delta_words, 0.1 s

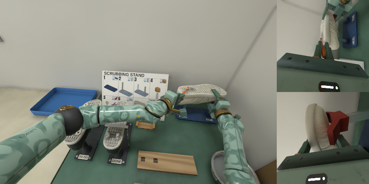R 425 449 511, 7 0 100, 0 100 0, 73. L 212 382 428, 75 20 63, -12 98 -17, 10. Base. Head 8 39. Camera 1428, 0 63 78, 100 0 0

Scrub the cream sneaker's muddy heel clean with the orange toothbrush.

R down 2 away 1 tipnear 1 open 25 L left 1 up 11 tipnear 2 tipleft 1 close 10 B500500500
